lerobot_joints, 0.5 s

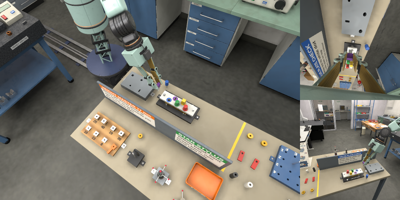R joints 77 53 82 31 24 -54, 329 -1005 155, 29 -34 -89, 76 65 0, 25. Torso joints 222. Base. Camera 204 -1533 930, 7 49 -87, 96 -26 -6
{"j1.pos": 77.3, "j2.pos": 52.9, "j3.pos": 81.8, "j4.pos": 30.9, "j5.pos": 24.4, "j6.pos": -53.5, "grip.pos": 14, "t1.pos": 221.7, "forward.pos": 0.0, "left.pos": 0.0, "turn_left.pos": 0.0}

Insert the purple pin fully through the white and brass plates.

{"j1.pos": 73.7, "j2.pos": 58.6, "j3.pos": 69.3, "j4.pos": 24.2, "j5.pos": 28.0, "j6.pos": -43.0, "grip.pos": 8, "t1.pos": 221.7, "forward.pos": 0.1, "left.pos": -0.1, "turn_left.pos": 0.0}
